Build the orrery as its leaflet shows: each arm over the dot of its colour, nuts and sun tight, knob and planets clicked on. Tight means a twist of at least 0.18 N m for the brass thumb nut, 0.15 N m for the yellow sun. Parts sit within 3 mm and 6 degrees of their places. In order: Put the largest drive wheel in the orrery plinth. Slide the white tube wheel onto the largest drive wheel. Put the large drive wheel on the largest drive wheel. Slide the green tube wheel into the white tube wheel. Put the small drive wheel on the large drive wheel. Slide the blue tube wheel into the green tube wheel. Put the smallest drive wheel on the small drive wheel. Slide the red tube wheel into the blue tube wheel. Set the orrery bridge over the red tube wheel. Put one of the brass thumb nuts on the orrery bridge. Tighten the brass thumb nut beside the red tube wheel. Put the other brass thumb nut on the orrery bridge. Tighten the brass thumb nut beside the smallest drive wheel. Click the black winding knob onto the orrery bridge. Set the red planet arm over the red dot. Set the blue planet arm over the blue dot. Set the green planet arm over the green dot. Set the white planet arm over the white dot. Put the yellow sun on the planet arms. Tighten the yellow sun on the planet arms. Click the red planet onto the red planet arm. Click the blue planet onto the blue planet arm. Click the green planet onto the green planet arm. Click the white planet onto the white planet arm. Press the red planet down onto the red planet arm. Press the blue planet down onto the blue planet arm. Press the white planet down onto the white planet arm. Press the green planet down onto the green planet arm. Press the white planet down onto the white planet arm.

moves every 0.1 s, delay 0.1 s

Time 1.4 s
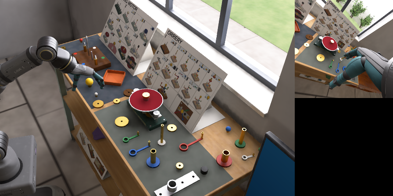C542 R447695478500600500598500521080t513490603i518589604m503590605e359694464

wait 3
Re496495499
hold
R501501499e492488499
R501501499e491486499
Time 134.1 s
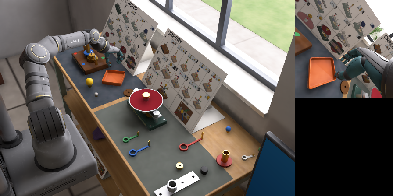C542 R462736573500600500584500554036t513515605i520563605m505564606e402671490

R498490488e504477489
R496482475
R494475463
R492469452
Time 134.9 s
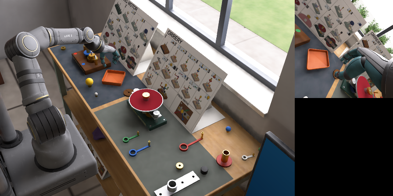C542 R458723555501600501584499554036t513515605i520563605m505564606e399651474

R490465439
R491467440
R491470441
R492475448
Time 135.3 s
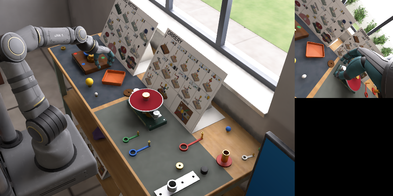C542 R455712536501600502584499554036t513515605i520563605m505564606e396640454

R494480458
R496486471
R498491484
hold
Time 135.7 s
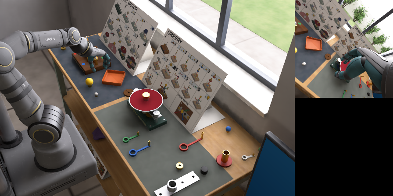C542 R452706522501600501584499554036t513515605i520563605m505564606e393638439

R501498498
hold
hold
hold
hold
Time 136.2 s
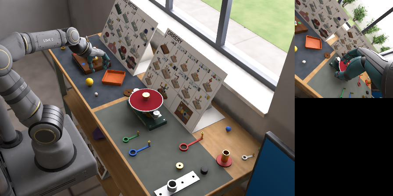C542 R452704520500600500584499554036t513515605i520563605m505564606e392638438

R502499499
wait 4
R503499500
R509496501502500501500
R521491503505500503500
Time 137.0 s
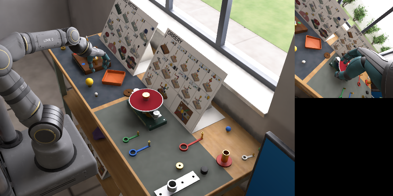C542 R452704519500600500584499554036t513515605i520563605m505564606e392638438

R537486504509500505500
R557483502512501506500e544486499
R577487495513503506500e557486499
R597496485513506505500e567488500
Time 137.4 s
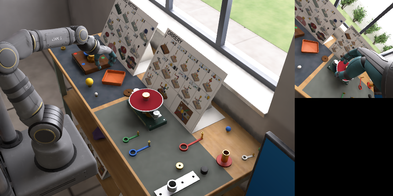C542 R461700521496600508584499554036t513515605i520563605m505564606e399635438

R612512471511510504500e574493503
R622531454507513502500e578500505
R622550437502515500500e578508506
R615566422496515498500e575515507
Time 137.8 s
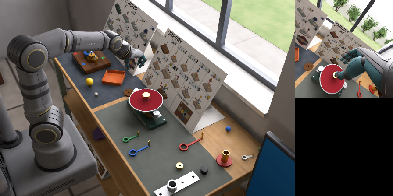C542 R493701515492597521589498546036t513515605i520563605m505564606e422632438

R600575412490514496500e568520508
R582575409486512495500e560523508
R562568414484510496500e548523507
R543556427485507496500e537520507
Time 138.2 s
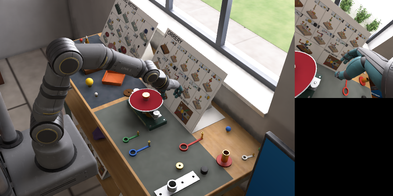C542 R527723489496599515595499532036t513515605i520563605m505564606e445638441

R527539446488505497500
R515522467
hold
hold
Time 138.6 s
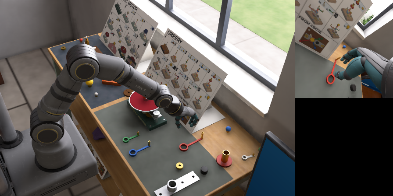C542 R539738469500600501597500526036t513515605i520563605m505564606e455643442

hold
hold
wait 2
R499500501
hold
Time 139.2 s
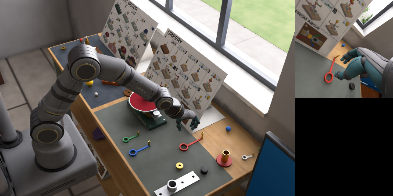C542 R540739468500600500597500526036t513515605i520563605m505564606e456643442

hold
hold
R502500499
R509500494500501500500t500498500i500502500m500502500
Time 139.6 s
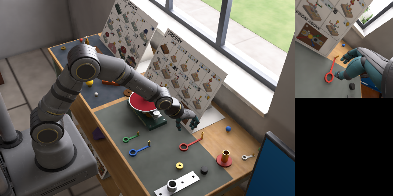C542 R539739468500600500597499526036t513515605i520563605m505564606e456643442

R519500489500502500500
R534502480500504500500
R546505473500505501500
R555508467500506501500
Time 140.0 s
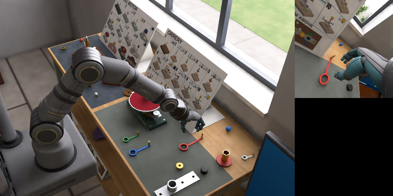C542 R546739464500600500597500523039t513513605i520565605m505566606e458645441

R559510464500506500500
R560511464500506500500
R558511465500506499500
R549511470500505499500
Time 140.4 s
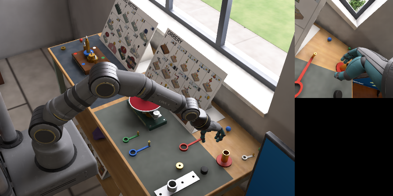C542 R564742453499600500599501517040t513513605i520565605m505566606e470655437

R538510477500504499500
R523507486
hold
hold
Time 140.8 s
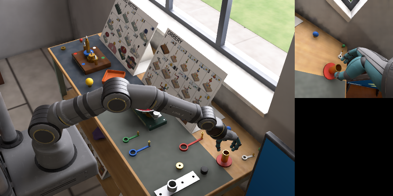C542 R575745447499600500599501513040t513513605i520565605m505566606e478668435

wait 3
R500499500
hold
hold
R500507500
R500515500
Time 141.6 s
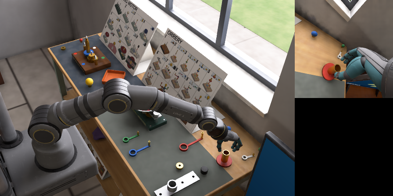C542 R576745446500600500599500513040t513513605i520565605m505566606e479669435

R500521500
R501520500t500504500i500497500m500497500
R500515500t500506500i500495500m500494500
Ri500495500
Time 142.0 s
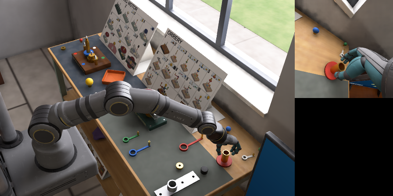C542 R577751446500600500599500513036t513515605i520564605m505564606e480671435

Rt500505500i500495500m500494500
R500501500t500505500i500495500m500494500
Rt500505500i500495500m500494500
Rt500505500i500495500m500494500
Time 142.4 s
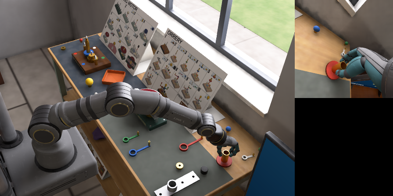C542 R577753446500600500599500513023t513521605i520557605m505557606e480672435

Rt500500499i500495500m500499500
Rt500502499i500499500m500498499
Rt500508498i499498499m500496498
Rt501514497i499496498m500493497
Rt501516496i499494498m500492497
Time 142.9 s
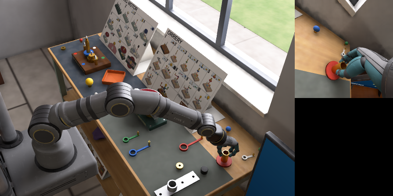C542 R577753446500600500599500513020t513522604i520554605m505555606e480672435

hold
R500495500
R500488500
R500475500
R500461500
R500451500
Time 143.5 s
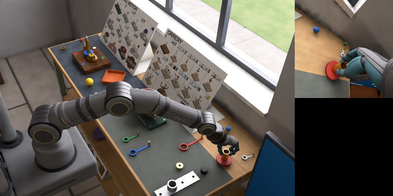C542 R577751446500600500599500513019t513523604i520554605m506555606e480671435

R500446500
R500450500
R500458500
R500471500
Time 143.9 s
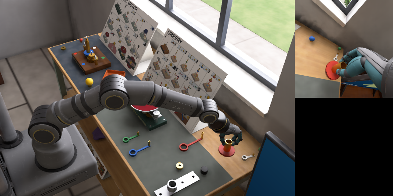C542 R577735446500600500599500513019t513523604i520554605m506555606e476664435

hold
R500492500
hold
hold
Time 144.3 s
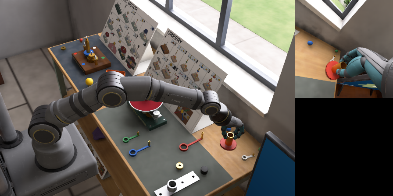C542 R577728446500600500599500513019t513523604i520554605m506555606e475662435

hold
hold
B499507500
B496520500
B493535500
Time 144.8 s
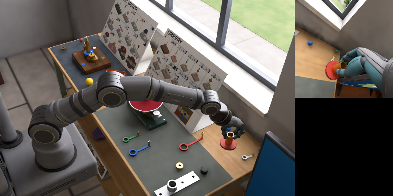C542 R577727446500600500599500513019t513523604i520554605m506555606e475662435

B491548500
B490557500
B488563499
B488565499
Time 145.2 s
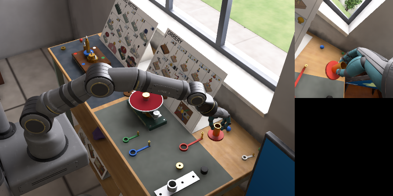C542 R567727457500600500599500513019t513523604i520554605m506555606e463662448

B488562500
B490555500
B492545500
B494532500
